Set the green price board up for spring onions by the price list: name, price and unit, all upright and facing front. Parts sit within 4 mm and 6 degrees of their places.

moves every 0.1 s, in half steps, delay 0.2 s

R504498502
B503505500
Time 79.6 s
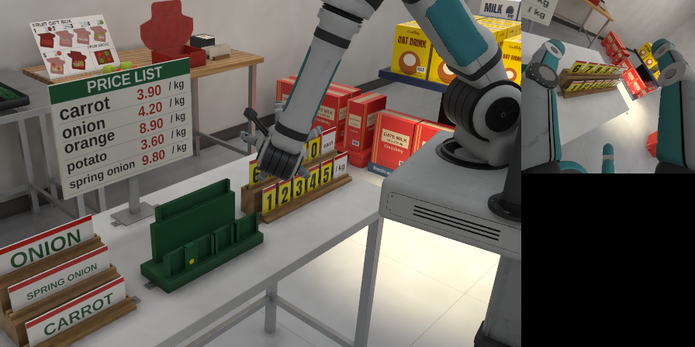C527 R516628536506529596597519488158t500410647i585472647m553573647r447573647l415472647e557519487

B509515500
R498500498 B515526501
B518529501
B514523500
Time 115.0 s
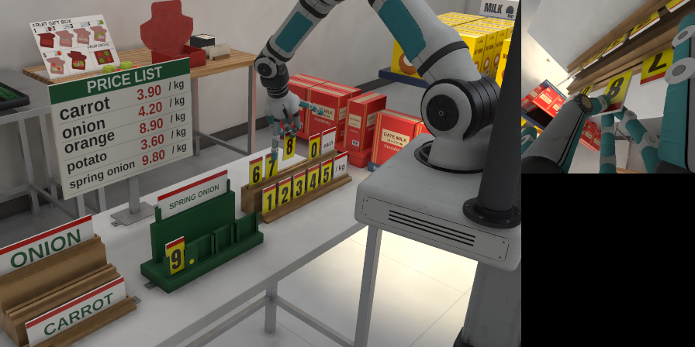C527 R528654621526592530428497569004t500492647i609465633m507508647r493509647l394465635e558527543

R468502392
R462504393
R463504395
R463504395
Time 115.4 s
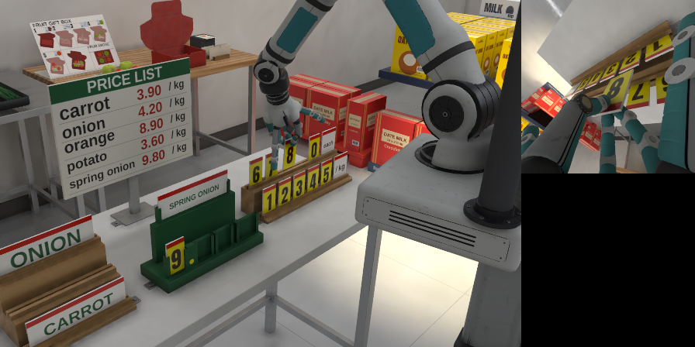C527 R523653598526592531428497569004t500492647i609465633m507508647r493509647l395466635e557521532

R459504395
R453504398
R447506402
R440506409
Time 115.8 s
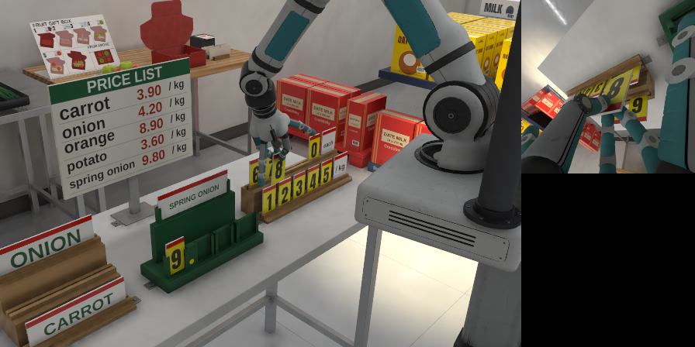C527 R514654576526591531428497569004t500492647i609465633m507508647r493509647l395466635e552518522

R430506416
R425504420
R421504423
R421506423
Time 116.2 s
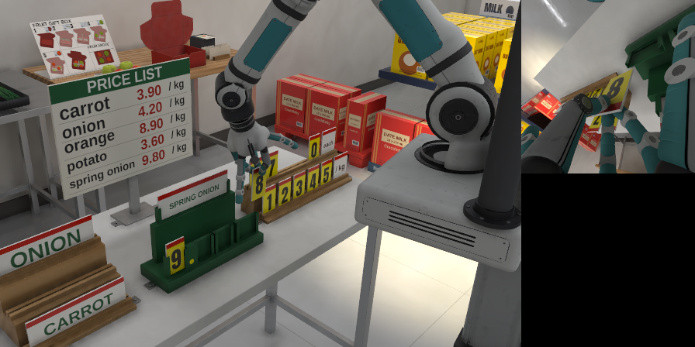C527 R499656557526591531428498569004t500492647i609465633m507508647r493509647l395466635e545521514

R421506423
R423506425
R430514432
R437526441
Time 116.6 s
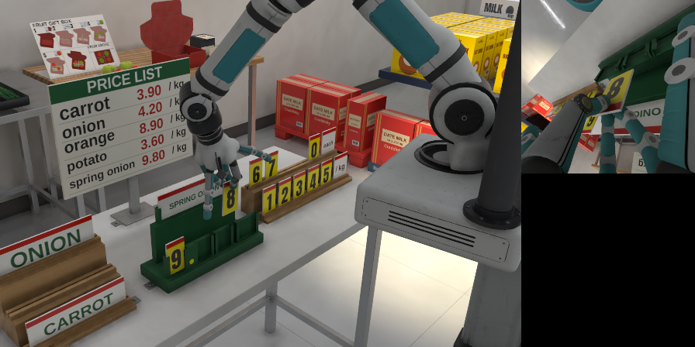C527 R482657540526591530428498569004t500492647i609465633m507508647r493509647l395466635e535527506

R452532456
R467530471t500503498m497498498
R485518487
hold
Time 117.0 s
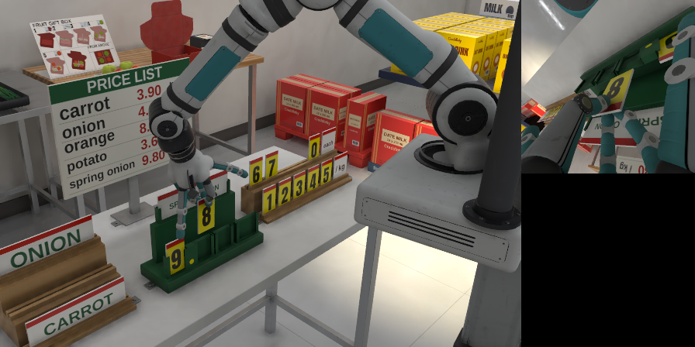C527 R470664530527591530428498569004t500492647i609465633m507508647r493509647l395466635e527535502

R502498502
Rm498497498
R502498500
R502500500502502498500
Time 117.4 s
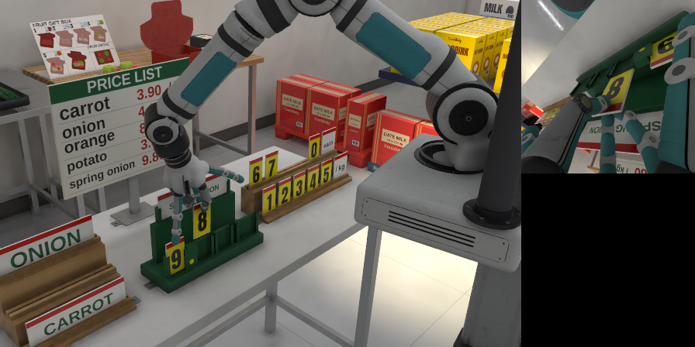C527 R469664530526592530428498569004t500492647i609465633m507509647r493509647l395466635e527536502

R502502500m497497498
R502506500502500498500
R504508500
R504512500
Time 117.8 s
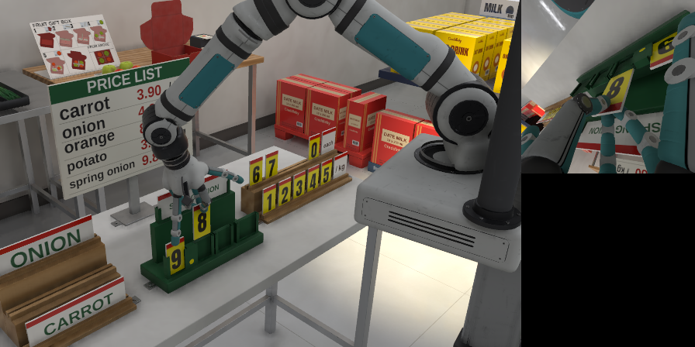C527 R469665530528591531428498570004t500492647i609465633m507508647r493509647l395466635e526537502

R504516502
R502522502
R502528502
R502534500
